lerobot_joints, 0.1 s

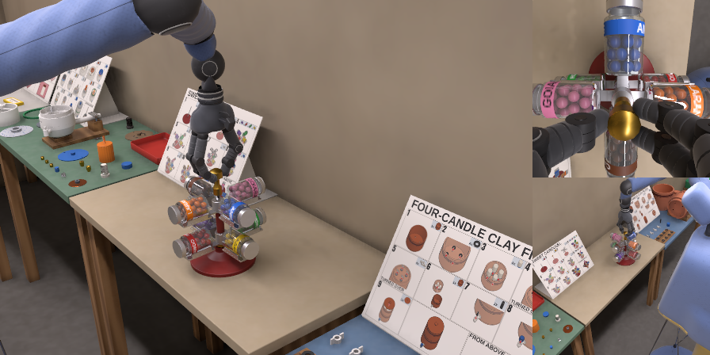R joints 118 42 -123 112 -71 14 -24, 717 -271 250, 0 0 -100, -100 1 0, 20, tips 0 -22 175, 15 20 177, -15 21 177. Torso joints 746. Base. Camera -6 -1582 899, 50 76 -41, 82 -57 -5
{"j1.pos": 118.3, "j2.pos": 42.5, "j3.pos": -123.0, "j4.pos": 111.8, "j5.pos": -70.8, "j6.pos": 14.1, "j7.pos": -23.6, "grip.pos": 13, "thumb_x.pos": 0.0, "thumb_y.pos": -21.9, "thumb_z.pos": 175.4, "index_x.pos": 15.2, "index_y.pos": 20.3, "index_z.pos": 177.2, "middle_x.pos": -15.2, "middle_y.pos": 20.6, "middle_z.pos": 177.4, "t1.pos": 745.7, "forward.pos": 0.0, "left.pos": 0.0, "turn_left.pos": 0.0}

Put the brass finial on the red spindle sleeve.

{"j1.pos": 118.0, "j2.pos": 42.5, "j3.pos": -123.1, "j4.pos": 111.7, "j5.pos": -70.6, "j6.pos": 13.8, "j7.pos": -23.7, "grip.pos": 3, "thumb_x.pos": 0.0, "thumb_y.pos": -0.3, "thumb_z.pos": 166.4, "index_x.pos": 15.2, "index_y.pos": 3.5, "index_z.pos": 171.1, "middle_x.pos": -15.2, "middle_y.pos": 2.8, "middle_z.pos": 171.1, "t1.pos": 745.9, "forward.pos": 0.0, "left.pos": 0.0, "turn_left.pos": 0.0}
